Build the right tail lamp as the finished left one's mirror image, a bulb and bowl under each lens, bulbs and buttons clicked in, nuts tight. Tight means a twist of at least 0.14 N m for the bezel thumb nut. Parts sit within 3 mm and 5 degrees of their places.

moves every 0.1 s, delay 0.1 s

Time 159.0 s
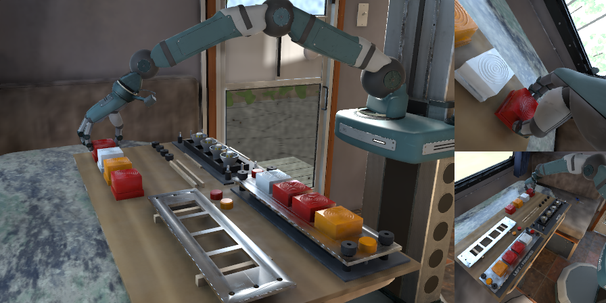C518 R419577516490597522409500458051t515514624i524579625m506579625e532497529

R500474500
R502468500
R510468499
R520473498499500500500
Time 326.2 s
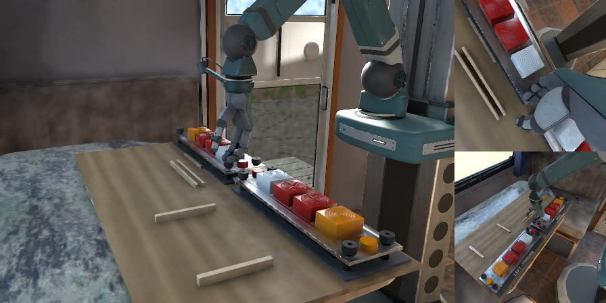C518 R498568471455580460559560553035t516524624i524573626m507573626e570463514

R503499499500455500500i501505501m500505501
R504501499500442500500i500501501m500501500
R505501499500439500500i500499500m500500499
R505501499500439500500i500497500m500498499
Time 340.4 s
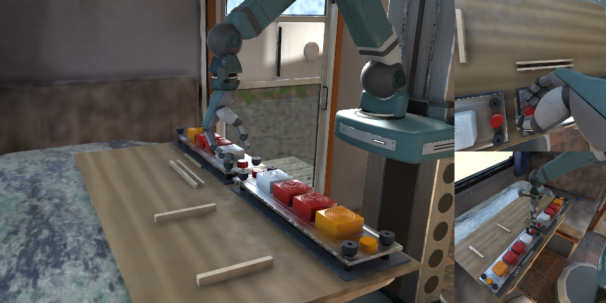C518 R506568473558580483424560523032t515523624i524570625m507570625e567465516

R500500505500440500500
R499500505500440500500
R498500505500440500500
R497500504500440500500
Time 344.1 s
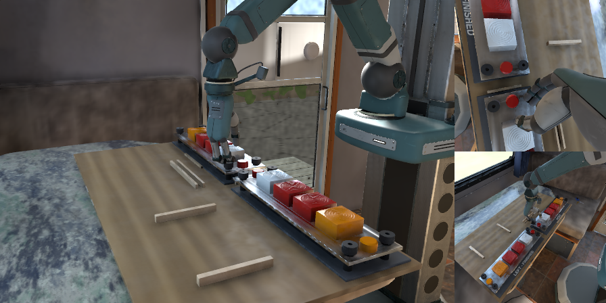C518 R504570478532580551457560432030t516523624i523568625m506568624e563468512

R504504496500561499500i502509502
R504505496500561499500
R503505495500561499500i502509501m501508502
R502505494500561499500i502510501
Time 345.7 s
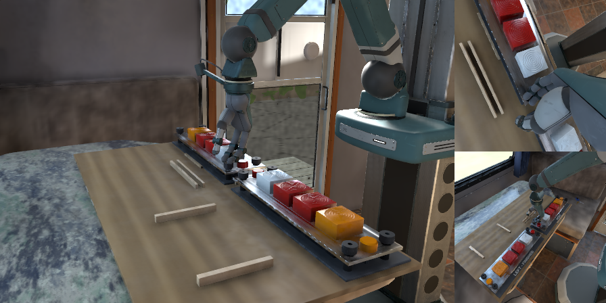C518 R498570471457580458557560556032t516524624i524571625m506571626e570463514

R502496500500480500500i501507501
R504498499500455500500m500504500
R504500498500442500500i500500501m500501499
R504501498500440500500i500498500m499499499
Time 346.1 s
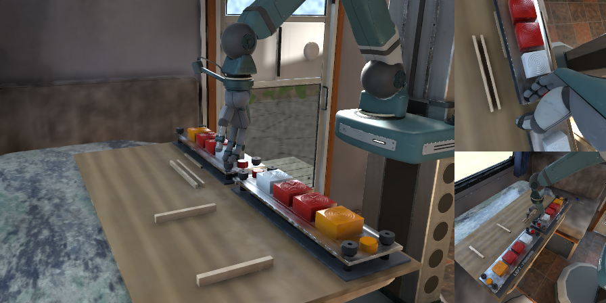C518 R500568470475580445533560573040t515523624i525578626m507578627e571463515

R504501500500440500500i499496500m499494498
R505501501500440500500i499496500m499493499
R505500501500439500500i499495499
R504500502500439500500i500496499
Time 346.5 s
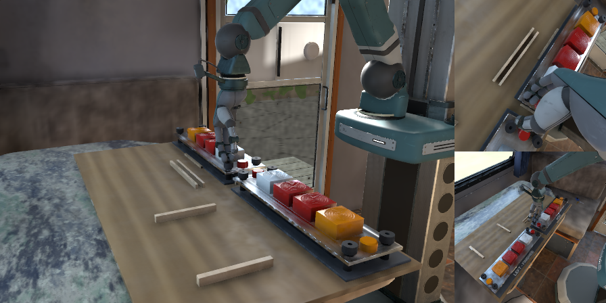C518 R503568470525580445468560573035t515523624i524574626m506572626e570463516

R503500503500440501500i500497499
R503500504500440501500
R502500505500440500500
R501500505500440500500
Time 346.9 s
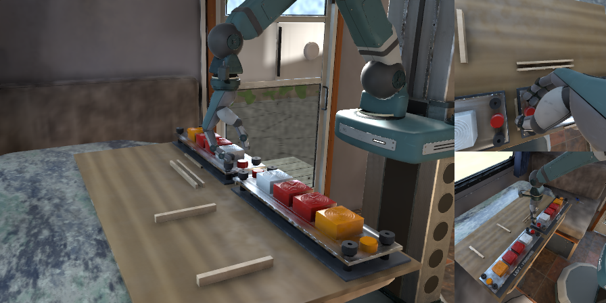C518 R506568473557580483423560523032t515523624i524571625m506571626e567465516

R500500505500439500500
R499500505500439500500
R497500504500440500500
R497500504500440500500
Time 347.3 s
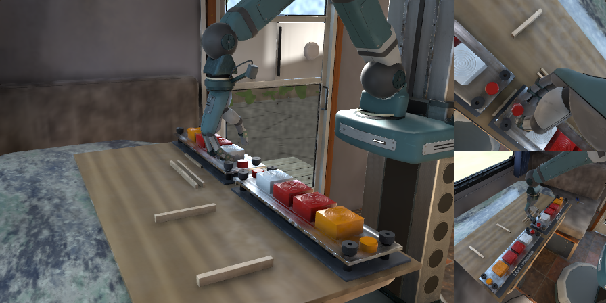C518 R505568477551580532433560457032t515523624i524571625m506571626e565467514

R497500503500440500500
R496500502500440500500
R495500501500440500500
R495500501500440500500
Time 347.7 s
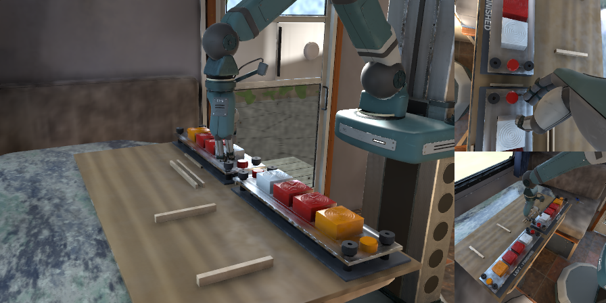C518 R503568479515580558480560423032t515523624i524571625m506571626e564468512

R496500500500440500500
R496500498500439500500
R496500497500439500500
R496500497500440500500
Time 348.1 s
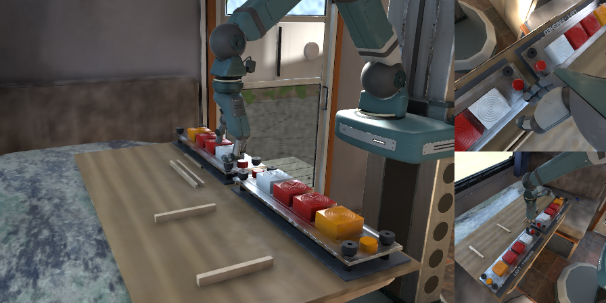C518 R499568478461580546552560439032t515523624i524571625m506571626e566467511

R497500496500440500500
R499500495500440500500
R500500495500440500500
R500500496500444500500
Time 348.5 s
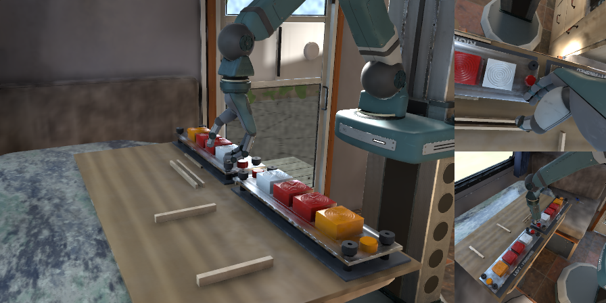C518 R497568474440580500580560499032t515523624i524571625m506571626e569465512

R500500497500463500500
hold
hold
hold
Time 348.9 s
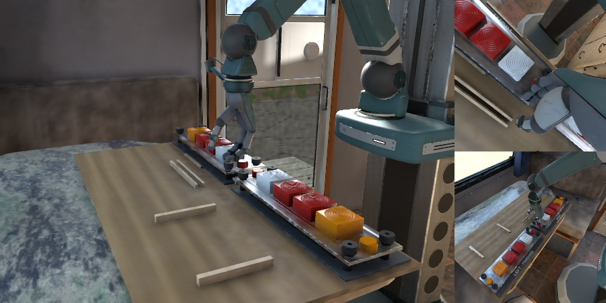C518 R497568472445580475573560533032t515523624i524571625m506571626e570464514

R499507500
R498514499
R497515499
R496513499500504500500m501503501
R494512501500522500500i500505501m501506501
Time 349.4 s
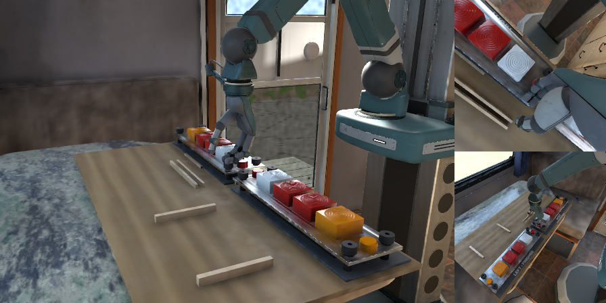C518 R497571472445580475573560533028t515523624i524566624m506566624e569464513

R493512503500543500500i500507502m501508503
R494511505500555501500i501509502m501510503
R495511506499557502500i501510502m501511504
R497511507499557502500i501511502m502512504
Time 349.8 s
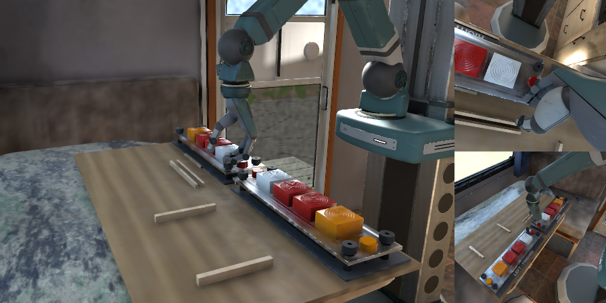C518 R497571474441581505580559495026t516523624i523565624m506564623e567466511

R498511507499557501500i501512502m502513504
R500512507500557500500m502513504
R502512508500557500500i501513503m501514505
R503512507500557500500
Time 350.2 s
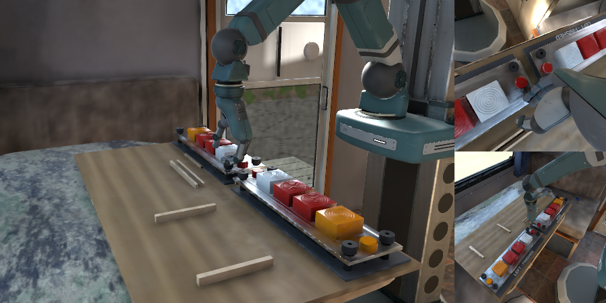C518 R498571478461580546551560439028t516523624i523566624m507566623e565468510

R505512506500557500500i501514503m501515505
R506513505500557499500i501515502m501515504
R507513504500557498500i502516502m501516504
R507513502500557498500i502517502m501517504
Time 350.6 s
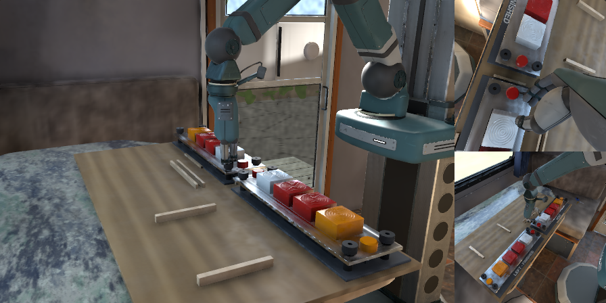C518 R502571479505580559491559420028t516524624i523566625m506567624e564468511

R507513501501556498500i502518502
R507513499501556497500i502519502m501518504
R507513498501557497500m501519504
R506513496501557497500i503520501
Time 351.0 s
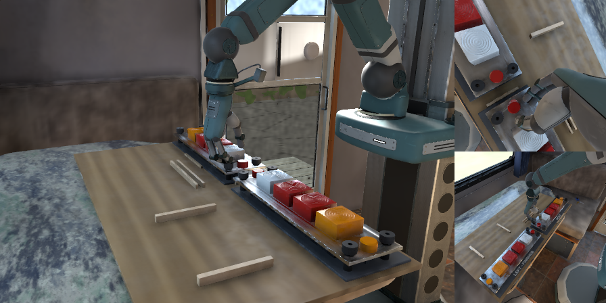C518 R505571477545581537437558449028t516524624i523566625m506567624e564467513

R506513495501557497500i503521501m501520504
R504513494501557497500i504521501m501520504
R504513493501556497500i504521502m501520505
R502514492501556497500m501520505
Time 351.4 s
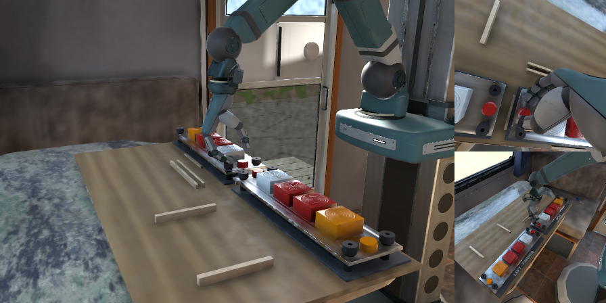C518 R506570474558581492419559509030t516524624i523569625m506569624e566466515

R501514492501556497500
R500515492501557498500i504519501
R499515492500557498500i504519501m501518505
R498516492500557498500m501517505
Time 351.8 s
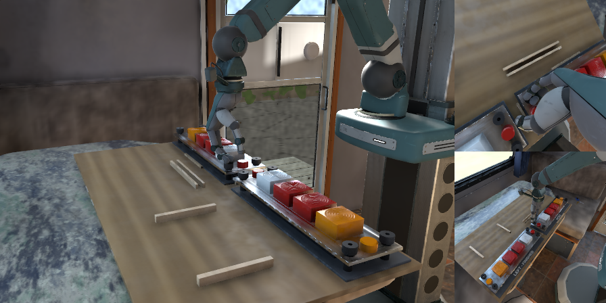C518 R504570471536580452450560562033t516523624i523571625m506572624e568464516

R496516493500557498500i504518501
R495516494500557499500m501516505
R494516495500558500500m501516506
R493516497500558500500i504518501
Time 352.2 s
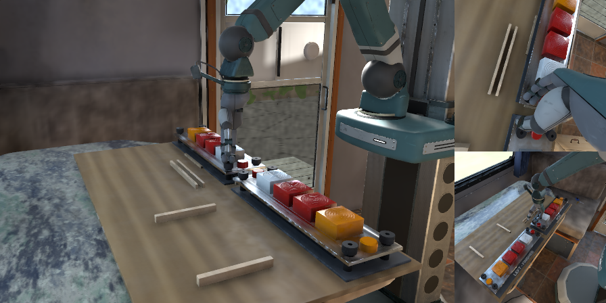C518 R501570470492580440510560579033t515523624i524571625m507572625e569463515

R493516498500554500500m500515505
R494516498500535501500m500516505
R495516497499515501500i504517501
Rm500515505
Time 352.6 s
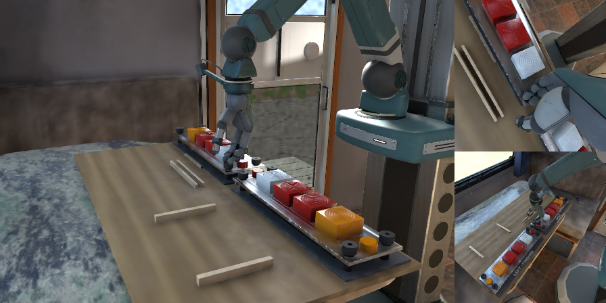C518 R498570471457581460559559555033t515523624i524571625m507571626e569464514

hold
R495514496m500515504
R495503496499501502500i503517501
R495491497499497502500
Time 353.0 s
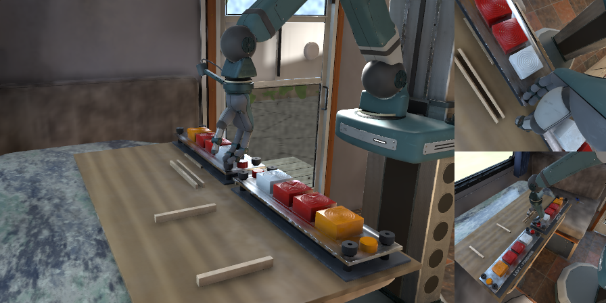C518 R498569471456581461561559554034t515523624i524572626m507572627e569464514

R497488499499479501500i502513500
R499490504499459501500i501505500m500505500
R498493510499448501500i498489499m500491497
R496496516499447501500i497485499m500487496
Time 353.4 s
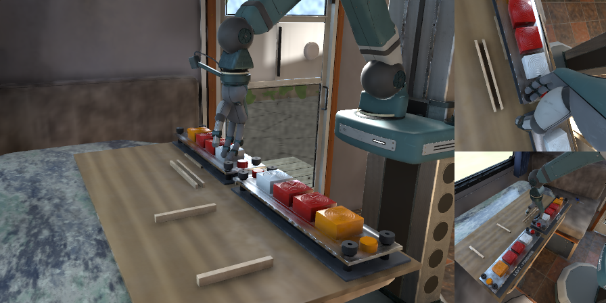C518 R498565471474580446536560572047t515523624i527586626m507585630e571463516

R494498522500448501500i497486499m500488496
R493499525500448500500
R492500528500448500500
R491501531500449500500
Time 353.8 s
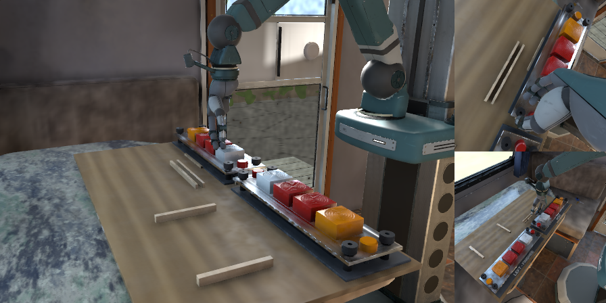C518 R497564480517580442478560577033t515523624i524571625m507571625e569462520

R490501534500449500500
R489501536500449500500
R487501538500448500500
R487501539500448500500
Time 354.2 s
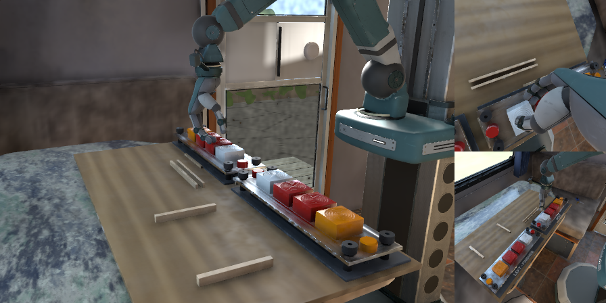C518 R494564495551580468433560543032t515523624i524570625m507571625e565464524

R486501540500448500500
R485500540500448500500
R484500541500447500500
R483501541500446500500
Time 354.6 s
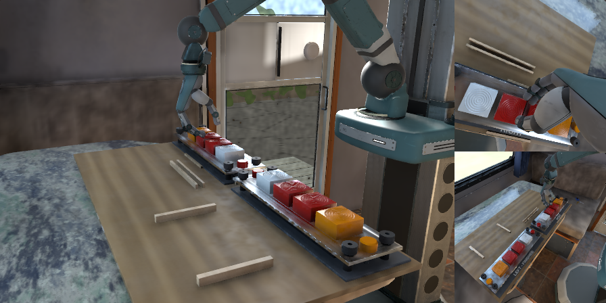C518 R488564513560580510421560487032t515523624i524570625m507571625e559467529

R482501540500446500500
R482501538500446500500
R481500537500445500500
R482500535500444500500
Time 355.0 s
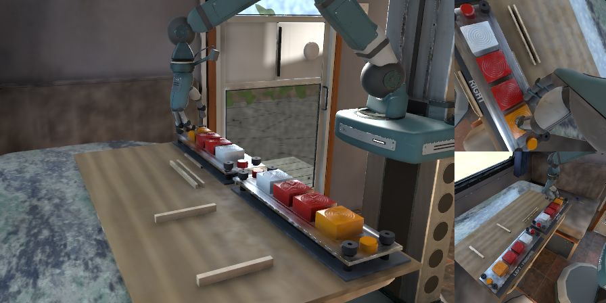C518 R479565531536580548453560436032t515523624i524570625m507571625e553471533

R482500532500444500500
R482500530500445500500
R483501527500444500500
R484501525500444500500
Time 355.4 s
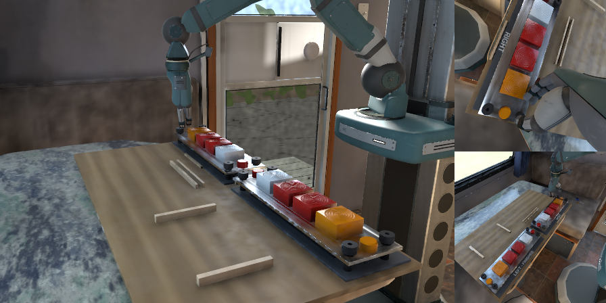C518 R470565544491580560512560421032t515523624i524570625m507571625e550473537

R487502521500444500500
R488505517500444500500
R492506509500443500500
R495506502500446500500
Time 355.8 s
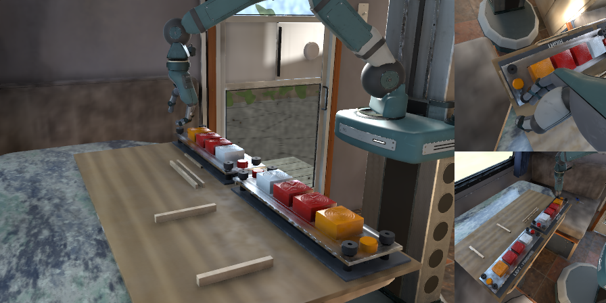C518 R463566551452580535565560453032t515523624i524570625m507571625e550474540

R498503498500464501500
R499501499
R499500500500497500500
hold
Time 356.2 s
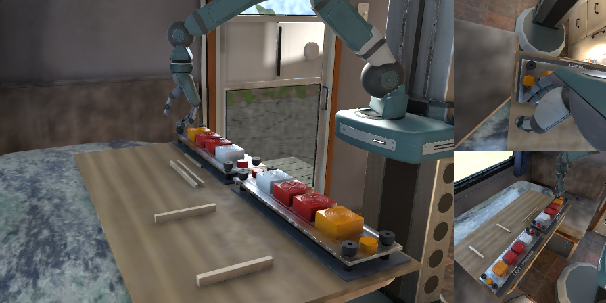C518 R462567550441580512578560484032t515523624i524570625m507571625e551473541

R500500500
R500500500
R500505500
R499510500500505500500
R500509502500524500500
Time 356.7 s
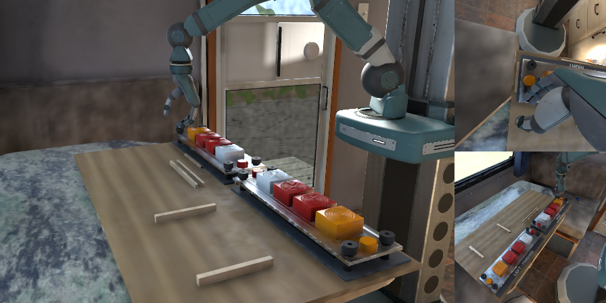C518 R462569550441580512578560484032t515523624i524570625m507571625e550473541

R501505503500546500500
R502504504500558500500
R502504504500561500500i501503500
R503504504500561500500i501504501m499503502
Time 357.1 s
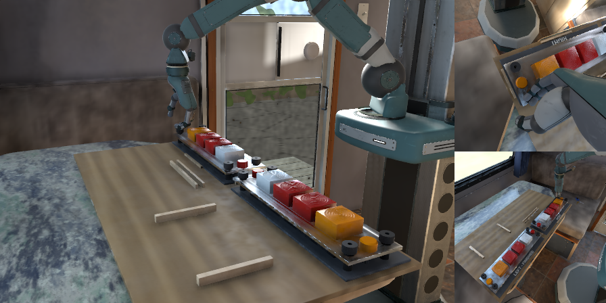C518 R463569553460580544554560441030t515523624i523568625m507568624e548475541

R504503503500561500500
R505503502500561501500i501504501m499504502
R506504501500561500500i501504501m500504502
R505504500500561500500i501505501m500505502
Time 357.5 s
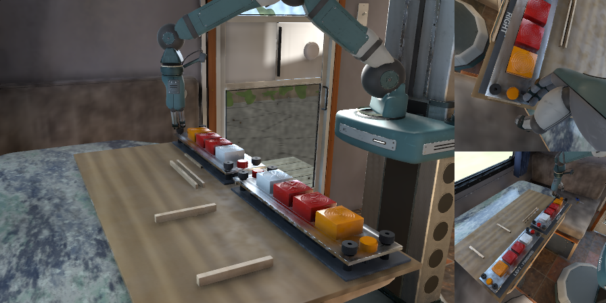C518 R467569554507580560491560421030t516523624i524568625m506568625e545478541

R505504499500561500500
R505504498500561500500i501506501
R504504497500561500500m500506501
R503504496500561499500i501506501
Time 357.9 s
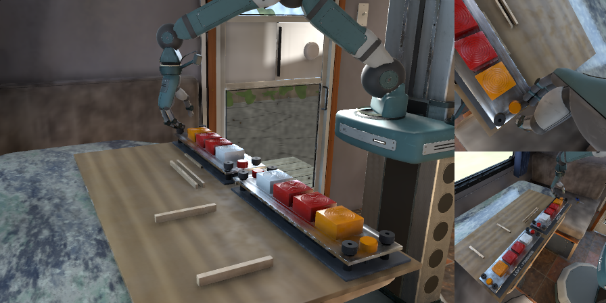C518 R470569552549580534434560455030t516523624i524569625m506569625e544479543

R503504495500561499500
R501504495500561499500i501507501m500506502
R500504495500561500500
R499505495500561500500i501507501
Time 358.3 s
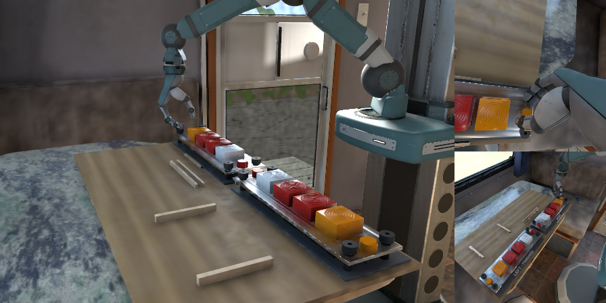C518 R471569548558580485422560520031t516523624i524569625m506570625e546478545

R498505495500561499500
R497505496499561499500m501506502
R496505496499561499500i501508501m501507502
R496504497500561499500
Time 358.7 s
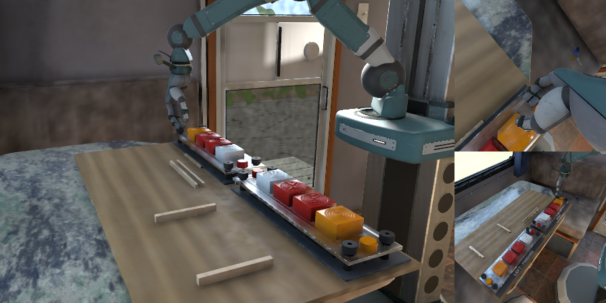C518 R468569545526580446464560572031t516523624i524569625m506569625e549475545

R495505498499561499500
R495505500500561499500
R495505501500561499500
R495505502500561499500
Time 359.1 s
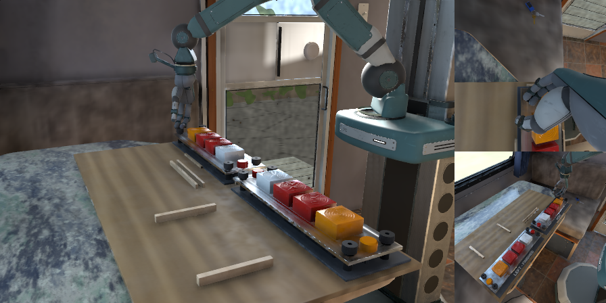C518 R465569545476580445531560574032t516523624i524570625m506570625e551473544

R496505503500560500500
R497505504500561500500
R498504504500557500500
R499500503500537499500
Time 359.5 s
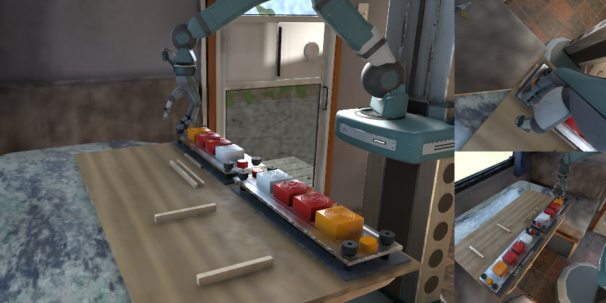C518 R462569548443580481575561525032t516523624i524570625m507570625e551472542

R500495501500512499500
R501495499500480500500
R502497497500455500500m500501500
R503500496500442500500i500496500m499496499
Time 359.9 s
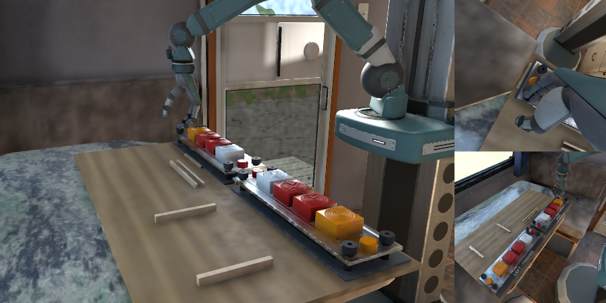C518 R462567548443580482576560524038t516523624i525577626m507576627e552472542

R503500496500440500500i499494499m499495498
R504500497500440500500i499494499
R504500498500440500500m500498499
R504500499500440500500
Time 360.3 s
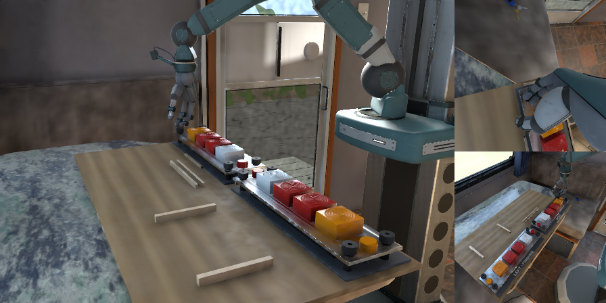C518 R465567545476580445532560573033t515523624i524571625m506571625e552472543

R505500499500440501500
R505500500500440501500
R505500502500440500500
R504500503500439500500
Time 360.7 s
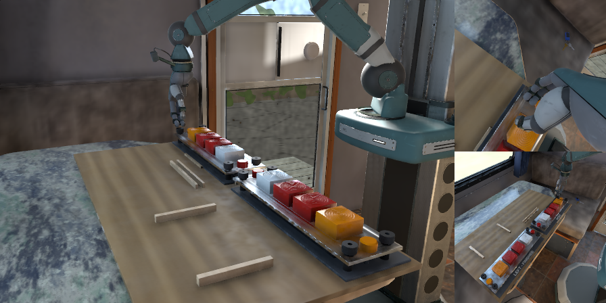C518 R468567545525580446466560572033t515523624i524571625m506571625e550474545

R504500503500439500500
R502500504500440500500
R502501505500440500500
R501500505500440500500
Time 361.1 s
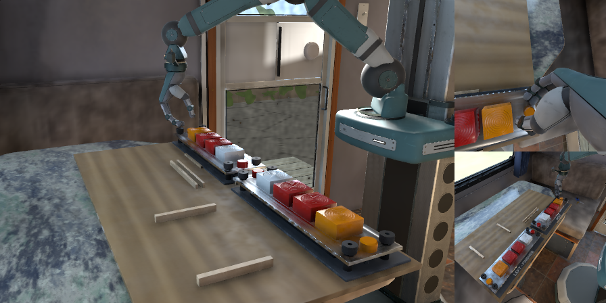C518 R471567548558580484423560521033t515523624i524570625m506571625e547477545

R500500504500440500500
R499500504500440500500
R497500504500440500500
R497499504500440500500
